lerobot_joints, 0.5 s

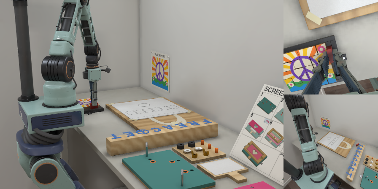R joints -50 30 6 115 -5 35 58, 285 356 55, 0 1 -100, 0 -100 -1, 13. Torso joints 353. Base. Camera -308 -1561 586, 40 88 -24, 91 -42 -1
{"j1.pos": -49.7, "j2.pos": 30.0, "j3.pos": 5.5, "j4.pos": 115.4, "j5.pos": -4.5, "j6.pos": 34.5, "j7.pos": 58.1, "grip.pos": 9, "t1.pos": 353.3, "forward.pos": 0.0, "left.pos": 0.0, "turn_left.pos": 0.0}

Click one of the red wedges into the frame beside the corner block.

{"j1.pos": -49.7, "j2.pos": 31.6, "j3.pos": 5.4, "j4.pos": 115.2, "j5.pos": -4.7, "j6.pos": 33.2, "j7.pos": 58.2, "grip.pos": 0, "t1.pos": 352.8, "forward.pos": 0.0, "left.pos": 0.0, "turn_left.pos": 0.0}
